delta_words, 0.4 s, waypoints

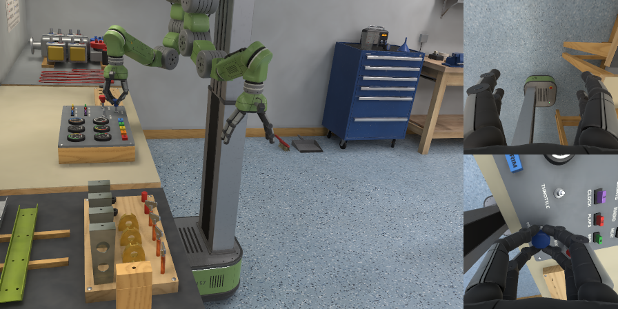R -427 530 1806, 0 100 0, -100 0 -5, 4, tips 19 -9 146, 18 10 146, -18 8 146, -18 -8 146. L 94 479 1341, 0 100 0, -96 0 -27, 126, tips 18 74 147, 18 -74 147, -18 -74 147, -18 74 147. Base. Camera 647, 3 37 93, 100 -9 0

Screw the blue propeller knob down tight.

R up 1 near 1 tipaway 0 open 7t499494501i500504500m500506501r500494500 L right 0 tipaway 0 B500500500
